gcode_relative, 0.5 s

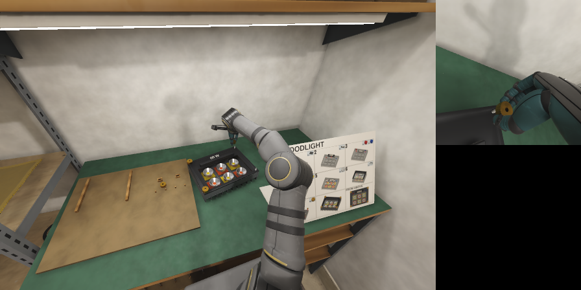R 637 -150 113, 0 0 -100, 79 -61 0, 19, tips 13 22 104, 18 53 105, 4 54 106. Base. Camera 22 131 619, 75 -24 -62, -31 -95 0

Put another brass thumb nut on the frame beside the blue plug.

G91 G1 X0.6 Y-8.0 Z-5.9 A-0.2 B0.4 C-0.6 S3.2
